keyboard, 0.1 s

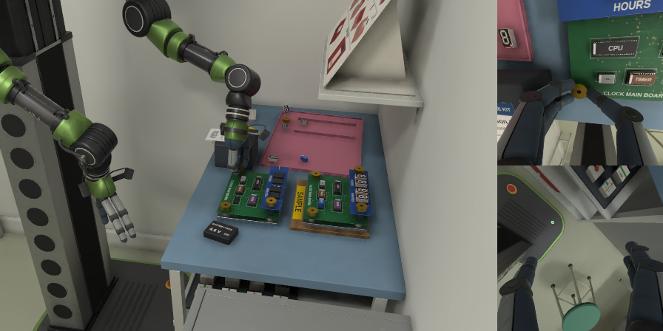R -316 721 917, 23 96 -17, 60 -28 -75, 126, tips 0 -75 146, 12 74 147, -12 74 147. L -17 654 1100, 5 99 15, -29 16 -94, 17, tips 0 18 145, 12 -16 147, -12 -16 147. Base. Camera 1503, 1 51 86, 100 -2 0

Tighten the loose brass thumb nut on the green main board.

L> a1 w1 e11 x16 thumb 0 -5 -2 index 0 3 -1 middle 0 3 -1
